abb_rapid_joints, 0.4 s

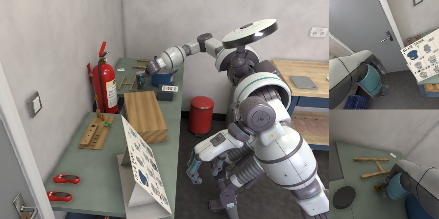R joints 74 84 -63 110 34 -76 99, 637 -631 23, 7 -9 -99, 50 -86 11, 0, tips 21 47 153, 25 69 155, 9 56 79. L joints 6 68 73 127 79 -108 26, 417 593 383, 0 0 -100, -97 -26 0, 40, tips 21 -27 153, 30 -88 155, 6 -88 154. Torso joints 400. Base. Camera 605 1150 1006, -7 -83 -56, -100 7 3
T_ROB_R: MoveAbsJ [74.3,83.7,-62.5,110.3,34.2,-75.8,98.9], vmax, fine, tool0;
T_ROB_R: g_MoveTo 0.0;
T_ROB_R: Set_thumb [21.1,47.2,153.3];
T_ROB_R: Set_index [24.9,69.4,155.3];
T_ROB_R: Set_middle [8.9,55.7,78.6];
T_ROB_L: MoveAbsJ [6.2,68.2,73.2,126.7,79.0,-107.8,25.6], vmax, fine, tool0;
T_ROB_L: g_MoveTo 40.4;
T_ROB_L: Set_thumb [21.1,-27.5,153.2];
T_ROB_L: Set_index [29.7,-88.3,154.5];
T_ROB_L: Set_middle [6.0,-88.1,154.3];
Set_torso [400.1];
Set_base [0.0,0.0,0.0];

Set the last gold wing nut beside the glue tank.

T_ROB_R: g_MoveTo 3.9;
T_ROB_R: Set_thumb [21.3,40.8,152.3];
T_ROB_R: Set_index [23.9,75.6,154.3];
T_ROB_R: Set_middle [8.9,54.6,84.8];
T_ROB_L: g_MoveTo 40.6;
T_ROB_L: Set_thumb [21.0,-27.0,153.2];
T_ROB_L: Set_index [29.7,-88.4,154.6];
Set_base [-0.1,-0.1,0.0];
